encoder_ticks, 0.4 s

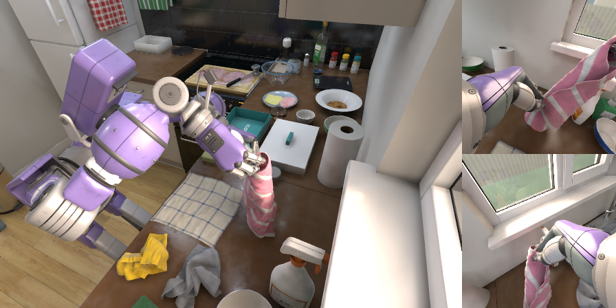R joints 152 28 -81 79 -110 91 -63, 642 -96 367, 51 47 -72, 60 -79 -8, 0, tips 16 42 124, 23 52 126, 4 47 125, -13 46 122. L joints 116 30 -56 109 46 -89 108, 599 13 230, 36 -60 -71, -88 -47 -5, 0, tips 15 -40 125, 21 -49 125, 5 -49 126, -13 -47 121. Torso joints 368. Base. Camera 724 -506 754, -24 71 -66, 96 29 -5
3782,2367,1122,2950,793,3082,1335,0,16,42,124,23,52,126,4,47,125,-13,46,122,3370,2386,1406,3287,2575,1031,3279,0,15,-40,125,21,-49,125,5,-49,126,-13,-47,121,368,0,0,2048

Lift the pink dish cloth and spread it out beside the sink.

3758,2425,1144,2988,825,3019,1195,0,20,79,103,18,26,113,5,36,119,-13,47,122,3392,2436,1427,3263,2660,1071,3151,0,21,-80,102,18,-25,112,5,-37,119,-13,-47,121,370,0,0,2048
